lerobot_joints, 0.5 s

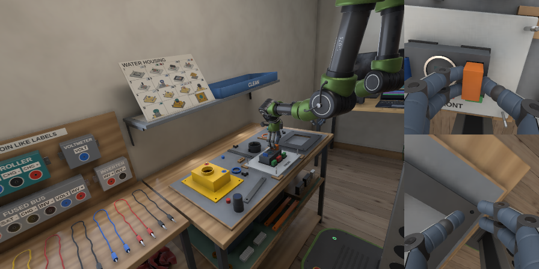R joints 42 -11 96 40 -81 94, 365 -379 105, 0 0 -100, -77 -64 0, 16, tips 0 -17 145, 12 16 147, -12 16 147. L joints -22 3 81 33 -72 105, 444 24 92, 0 10 -100, 0 -100 -10, 15, tips 0 17 144, 12 -15 146, -12 -15 146. Torso joints 828. Base. Camera -70 932 586, 74 -58 -35, -66 -74 -16
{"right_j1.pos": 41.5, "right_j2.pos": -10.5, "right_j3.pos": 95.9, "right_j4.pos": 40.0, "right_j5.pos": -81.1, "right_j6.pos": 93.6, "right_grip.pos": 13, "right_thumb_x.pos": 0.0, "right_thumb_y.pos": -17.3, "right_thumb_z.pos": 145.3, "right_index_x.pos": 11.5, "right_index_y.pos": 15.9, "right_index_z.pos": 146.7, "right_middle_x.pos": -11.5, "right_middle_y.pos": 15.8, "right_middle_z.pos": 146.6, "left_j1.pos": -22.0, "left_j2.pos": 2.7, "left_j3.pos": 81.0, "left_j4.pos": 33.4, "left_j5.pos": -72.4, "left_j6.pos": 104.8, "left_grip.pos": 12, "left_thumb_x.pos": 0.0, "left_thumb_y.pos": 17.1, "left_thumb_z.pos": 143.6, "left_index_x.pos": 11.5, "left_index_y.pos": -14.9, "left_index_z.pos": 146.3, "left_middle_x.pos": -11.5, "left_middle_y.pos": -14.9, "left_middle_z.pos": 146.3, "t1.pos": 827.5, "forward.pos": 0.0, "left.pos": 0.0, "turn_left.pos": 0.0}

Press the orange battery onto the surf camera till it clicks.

{"right_j1.pos": 41.4, "right_j2.pos": -10.4, "right_j3.pos": 95.9, "right_j4.pos": 39.9, "right_j5.pos": -81.1, "right_j6.pos": 93.7, "right_grip.pos": 13, "right_thumb_x.pos": 0.0, "right_thumb_y.pos": -17.4, "right_thumb_z.pos": 145.2, "right_index_x.pos": 11.5, "right_index_y.pos": 16.4, "right_index_z.pos": 146.9, "right_middle_x.pos": -11.5, "right_middle_y.pos": 15.8, "right_middle_z.pos": 146.8, "left_j1.pos": -21.8, "left_j2.pos": 3.1, "left_j3.pos": 78.6, "left_j4.pos": 33.8, "left_j5.pos": -70.9, "left_j6.pos": 103.5, "left_grip.pos": 0, "left_thumb_x.pos": 0.0, "left_thumb_y.pos": -17.0, "left_thumb_z.pos": 123.6, "left_index_x.pos": 11.5, "left_index_y.pos": 16.6, "left_index_z.pos": 129.8, "left_middle_x.pos": -11.5, "left_middle_y.pos": 16.5, "left_middle_z.pos": 129.8, "t1.pos": 827.4, "forward.pos": 0.0, "left.pos": -0.1, "turn_left.pos": 0.0}
